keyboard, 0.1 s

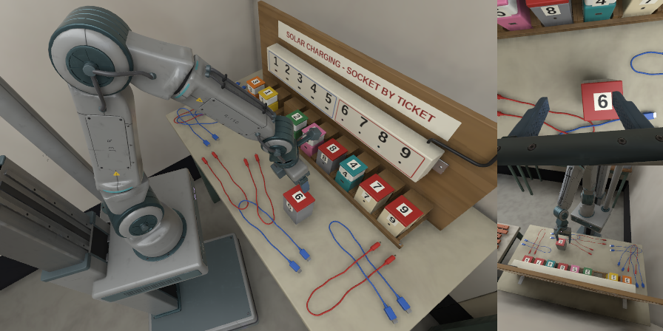R 68 633 417, 22 97 14, 53 1 -85, 87. Base. Camera 784, -8 80 59, 99 10 0

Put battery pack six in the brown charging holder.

> a1 f3 s10
